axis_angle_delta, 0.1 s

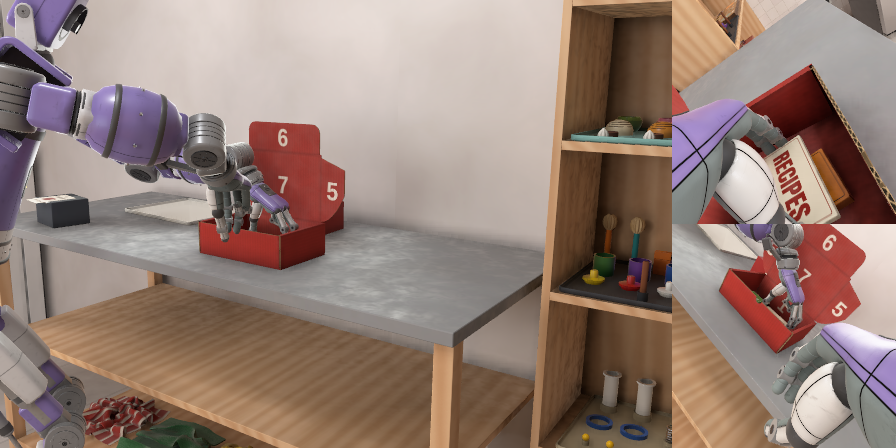R 404 -401 153, 9 14 -99, 52 84 17, 24, tips 15 27 124, 24 67 125, 6 66 125, -10 41 66. L 572 -59 41, 1 -1 -100, -68 73 -1, 85, tips 15 3 124, 23 -98 126, 6 -98 125, -10 -42 56. Base. Camera 167 -1618 433, 34 92 -21, 94 -34 1

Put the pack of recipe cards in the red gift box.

right position: 0.0 0.0 0.0; gripper: 2.3; thumb: 0.0 0.0 0.0; middle: 0.0 0.0 0.0; ring: 0.0 0.0 0.1
left position: 0.1 0.2 -1.0; rotation: -0.47 -0.44 0.76 0.4; gripper: 7.0; thumb: 0.1 -1.6 0.1; index: 0.0 0.6 0.1; middle: 0.0 0.9 0.0; ring: 0.0 0.0 0.0
base: 0.0 0.0 0.0
